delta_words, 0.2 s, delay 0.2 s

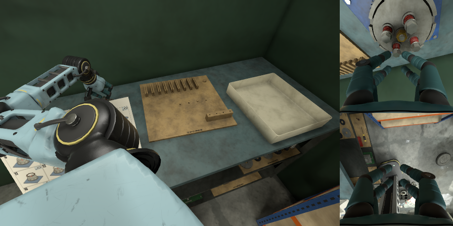R 462 367 -100, 0 100 0, 25 0 -97, 15, tips 19 -16 131, 19 15 131, -19 16 131, -19 -16 131. L -317 517 582, 5 92 39, -99 0 12, 21, tips 19 18 131, 19 -19 131, -19 -18 131, -19 18 131. Base. Head 58 49. Camera 641, 0 75 66, 100 0 0

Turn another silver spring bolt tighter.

Rt500500500i500500500r500500500 L left 1 down 1 ccw 1 close 10t500495500i500505500m500505500r500495500 B500500500 E499500
